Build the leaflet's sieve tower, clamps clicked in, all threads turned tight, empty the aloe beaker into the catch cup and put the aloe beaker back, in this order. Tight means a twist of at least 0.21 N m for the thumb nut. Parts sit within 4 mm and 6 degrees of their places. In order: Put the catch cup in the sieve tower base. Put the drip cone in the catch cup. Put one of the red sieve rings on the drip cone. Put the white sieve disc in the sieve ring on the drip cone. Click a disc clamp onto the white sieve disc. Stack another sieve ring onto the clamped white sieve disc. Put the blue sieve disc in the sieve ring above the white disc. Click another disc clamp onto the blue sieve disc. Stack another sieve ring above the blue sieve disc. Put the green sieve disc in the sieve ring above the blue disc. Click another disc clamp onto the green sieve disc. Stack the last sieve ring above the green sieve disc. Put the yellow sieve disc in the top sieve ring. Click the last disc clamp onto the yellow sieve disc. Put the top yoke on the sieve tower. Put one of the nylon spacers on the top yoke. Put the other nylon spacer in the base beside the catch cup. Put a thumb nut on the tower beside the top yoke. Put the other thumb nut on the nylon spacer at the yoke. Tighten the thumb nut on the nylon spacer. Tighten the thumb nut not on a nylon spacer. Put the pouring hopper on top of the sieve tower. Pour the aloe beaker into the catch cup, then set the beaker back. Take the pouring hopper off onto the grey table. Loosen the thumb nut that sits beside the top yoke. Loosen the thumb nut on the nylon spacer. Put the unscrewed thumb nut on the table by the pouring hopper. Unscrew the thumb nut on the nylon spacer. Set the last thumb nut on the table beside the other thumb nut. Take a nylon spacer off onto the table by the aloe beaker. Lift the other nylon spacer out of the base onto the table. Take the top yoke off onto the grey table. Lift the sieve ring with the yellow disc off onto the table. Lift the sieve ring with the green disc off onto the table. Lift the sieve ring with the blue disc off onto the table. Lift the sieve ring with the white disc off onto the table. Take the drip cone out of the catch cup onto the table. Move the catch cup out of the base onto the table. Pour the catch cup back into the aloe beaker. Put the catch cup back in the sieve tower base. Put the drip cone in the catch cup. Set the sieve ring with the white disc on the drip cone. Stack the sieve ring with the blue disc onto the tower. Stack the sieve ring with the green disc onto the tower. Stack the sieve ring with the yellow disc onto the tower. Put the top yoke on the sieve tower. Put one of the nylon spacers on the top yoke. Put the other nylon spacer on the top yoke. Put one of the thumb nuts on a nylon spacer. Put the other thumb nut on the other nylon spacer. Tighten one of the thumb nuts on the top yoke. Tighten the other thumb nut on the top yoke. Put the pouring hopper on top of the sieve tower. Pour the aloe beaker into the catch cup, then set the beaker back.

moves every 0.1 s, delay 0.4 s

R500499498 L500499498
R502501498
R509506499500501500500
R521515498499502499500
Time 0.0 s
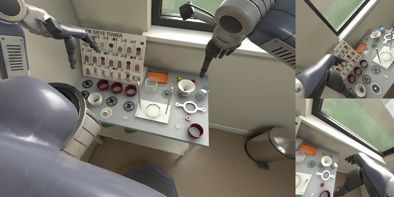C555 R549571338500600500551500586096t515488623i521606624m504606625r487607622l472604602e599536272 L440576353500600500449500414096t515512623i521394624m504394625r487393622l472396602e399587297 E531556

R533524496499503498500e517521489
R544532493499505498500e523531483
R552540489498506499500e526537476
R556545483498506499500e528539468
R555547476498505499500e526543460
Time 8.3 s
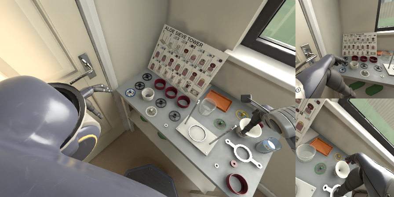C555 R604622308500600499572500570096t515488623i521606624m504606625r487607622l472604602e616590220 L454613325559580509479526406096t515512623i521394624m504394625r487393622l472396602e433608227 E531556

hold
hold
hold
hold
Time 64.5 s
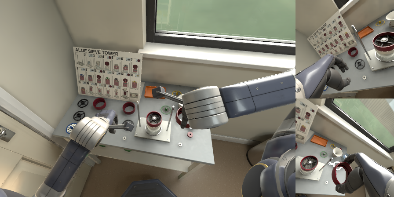C551 R534598313500600500544500590069t515503624i524587625m506588625r490543556l478542551e596539308 L461629317501600502510502401023t515472624i524434626m507434626r490460566l478461559e419625245 E495552

R480540522501490501500e489522511 L452519511500491501500
R491544522500494501500e498533509 L452518510500493501500
R497544519e500534507 L451518509500494500500
R499535513e497524504 L450518508
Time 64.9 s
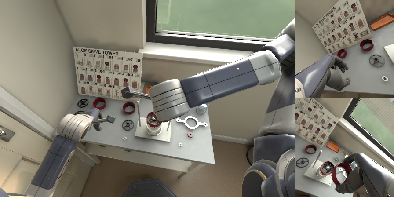C551 R511601320500600499524500597069t515503624i524587625m506588625r490543556l478542551e578532316 L439639324500600501525501403023t515472624i524434626m507434626r490460566l478461559e413622236 E495552

R500522508 L450518507
R500510503 L451517506
R501503500 L456515505e485489498
L467511503
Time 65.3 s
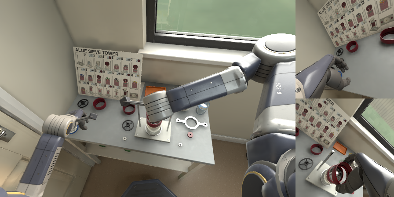C551 R506619329500600499516501599069t515503624i524587625m506588625r490543556l478542551e574544320 L417647328500600500535500406023t515472624i524434626m507434626r490460566l478461559e410620231 E495552

L479507502
L491503501
L498500500
hold
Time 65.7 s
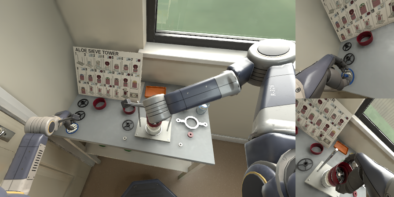C551 R506623331500600499516501599069t515503624i524587625m506588625r490543556l478542551e574548321 L396655331500600500535500406023t515472624i524434626m507434626r490460566l478461559e404616229 E495552

hold
hold
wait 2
R502499499 L502499499
hold
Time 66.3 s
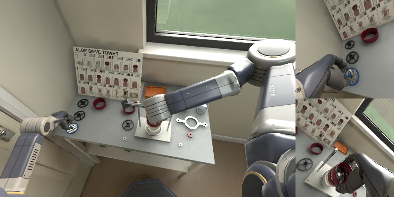C551 R506623331500600500516501599069t515503624i524587625m506588625r490543556l478542551e574548321 L392656332500600500535500406023t515472624i524434626m507434626r490460566l478461559e402615229 E495552

L502499499
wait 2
R500503500 L500505499
R500507501 L500510499
R500509500 L500511500
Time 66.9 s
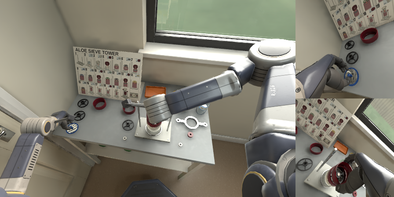C551 R506623331500600500516501599069t515503624i524587625m506588625r490543556l478542551e574548321 L393656332500600500535500406023t515472624i524434626m507434626r490460566l478461559e402615229 E495552

R501509499 L501509500
R501507499 L501505499
R501505499
R501503499
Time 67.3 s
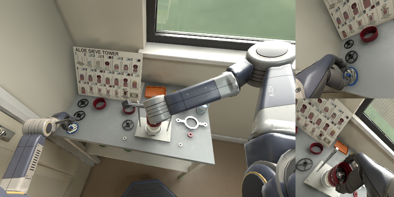C551 R506625332500600500516500599069t515503624i524587625m506588625r490543556l478542551e574549321 L393659332500600500535500406023t515472624i524434626m507434626r490460566l478461559e403616229 E495552

hold
hold
Rt500506500i500497500m500497500 L501500500t500496501i500507500m500506500
R501499499t500501500i500500501m500500501
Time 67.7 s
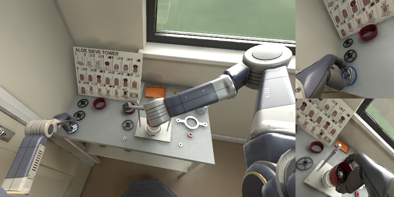C551 R506628331500600500516500599069t515503624i524587625m506588625r490543556l478542551e574551321 L393661332500600500535500406023t515472624i524434626m507434626r490460566l478461559e404616229 E495552

R501497499t500499500i500502500m500502500 Lt500496500i500507499m500506499
R500494499t500497500i500503500m500503500 Lt500494499i500507499m500506499
R501483500t500496500i500504499m500504499e502488498 Lt500494500i500506500m500505500
R502472501t500492500i500509500m500508500r500499502l500499501e505481496 Lm500505500
R509472508501498500500t500496500r501496504l501498505e516480491 Lt500501500i500505500m500499500
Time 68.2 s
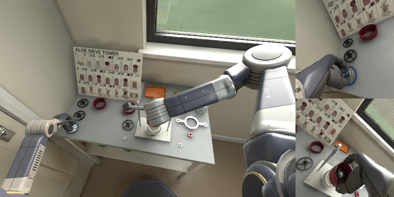C551 R506628332500600500516500599071t515502624i524588625m506588625r490543556l478542551e574551321 L393661332500600500535500406016t515470625i524439626m507438626r490460566l478461559e404616229 E495552

R517480518500496500500t500498500m500505500r500499505l500498503e528483486 L500500499t500496498i499502499m499502499
R527491529500493500500r500499503l501498505e538489480 Lt501491497i498503498m499504498r500499498l501500498
R535499537501491500500r500501505l501499504e544493475 Lt501491497i499501498r500500497
R543504535501491500500e545496470 L502497499t501491498i499503499l501499497
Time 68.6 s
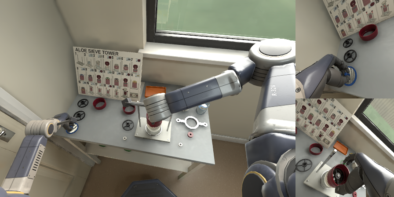C551 R506621332500600500516500599081t515497624i524593625m506593625r490543556l478542551e575546320 L393661332500600500535500406006t515465625i524445626m507443626r490460566l478461559e404616229 E495552

R547506528500491501500e543499466 L502493499i499504499r500500497
R549508519500491500500r500500502l500500502e540499464 L504483498500501500500t500493498m500504498r500500497l500500498
R547508513501492500500e532499466 L510473497500503500500i499505498l500500498
R536506508501494500500e522498474 L523468495500505500500r500500497l500500498
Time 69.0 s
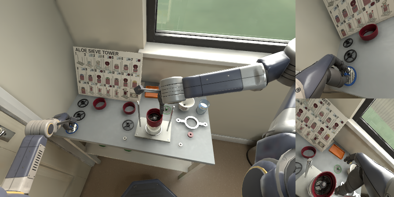C551 R517617344500600500507500600088t515495624i524598625m507598625r490541561l478539556e590541312 L393661332500600500535500406004t515464624i523446625m506444625r490460564l479461558e404616229 E495552

R524504504501497500500r500499501e513498483 L536467493500506500500
R512502501e505500492 L543470492500506500500r500499497l500499498e497499505
R503500500500499500500 L546475491499506500500t500491497m500505498l500499498
L548478491499507500500t500490497r499499498l500499498
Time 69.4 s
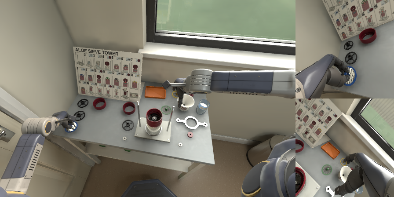C551 R537620354500600500494500600088t515495624i524598625m507598625r490541565l479539559e607540297 L395655332500600500533500406003t516463624i523446626m506444625r491460561l479460555e402615229 E495552

L549480491500507500500t500489496i499505498r499499499l500499498
L550481491500507500500m500506497r499499499
L550482490500507499500r500499499e502502523
L550483490500506499500r500498499e502502527
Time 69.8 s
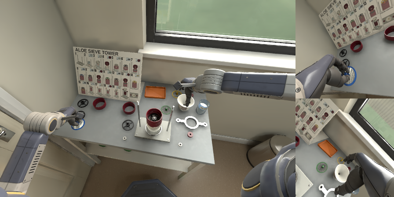C551 R543621355500600500490500600088t515495624i524598625m507598625r490540566l479539560e610540293 L412642329499600500524500403003t515463624i524447625m506444625r491459558l479459553e401615230 E495552

L549484491500506500500e506502532
L549484491500507500500e509502536
L548485491500506500500t499492498i499503499m499505498e511500540
L546486491499506500500t499491497i499504499m499506498e513498542
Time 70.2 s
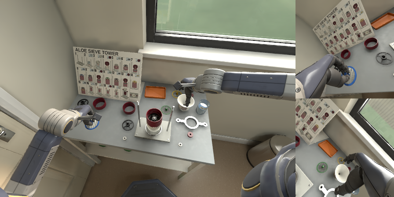C551 R543621355500600500490500599088t515495624i524598625m507598625r490540566l479539560e610540293 L434633325500600500514500401002t515463624i524447625m506444625r490458556l478458551e402616238 E495552

L545486492500506500500t499490497e515496543
L544486493500506499500m500506497e518494544
L543486493500506499500e521492544
L544485493500506500500e526489544
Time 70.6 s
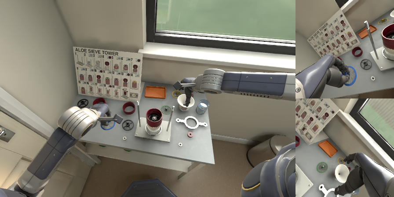C551 R543621355500600500490500599088t515495624i524598625m507598625r490540566l479539560e610540293 L455626322499600500505500400003t515463624i524447625m506444625r490457556l478458551e406617253 E495552

L545485494500506500500e531486543
L546484495500506500500e534484540
L545484498500506499500e535483535
L538486504500506499500e529484527
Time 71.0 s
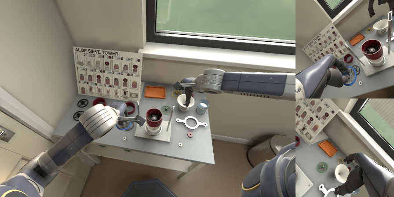C551 R543621355500600500490500600088t515495624i524598625m507598625r490540566l479539560e610540293 L474620319500600500496500400002t515463624i524448625m506444625r490457556l478458551e413615272 E495552

L530492512500505500500e521487519
L522505521e511493509
L515515526e503499501
L508517522e499502498
